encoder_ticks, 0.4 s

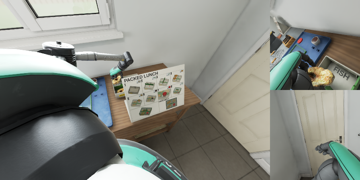R joints -11 124 37 137 53 -59 143, 472 -161 1376, 67 44 -60, 69 -65 30, 96, tips 15 -12 123, 21 106 124, 4 106 125, -13 107 122, -28 104 102. L joints 70 70 -91 86 -119 100 -37, 388 517 969, -1 1 -100, 56 -83 -1, 38, tips 15 -10 124, 15 -81 125, 6 -45 63, -10 -42 57, -22 -41 52. Torso joints 397. Base. Head 40 48. Camera 66 51 1454, 50 43 -75, 64 -77 -1
1921,3462,2469,3607,2646,1374,3678,96,15,-12,123,21,106,124,4,106,125,-13,107,122,-28,104,102,2850,2844,1018,3030,699,3189,1629,38,15,-10,124,15,-81,125,6,-45,63,-10,-42,57,-22,-41,52,397,0,0,2048,2503,2594

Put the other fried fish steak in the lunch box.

1921,3461,2469,3608,2646,1374,3678,96,15,-12,123,21,106,124,4,106,125,-13,107,122,-28,104,102,2852,2815,1010,2985,651,3131,1530,23,14,-18,124,16,-74,125,6,-45,63,-11,-42,56,-21,-41,53,397,0,0,2048,2503,2594
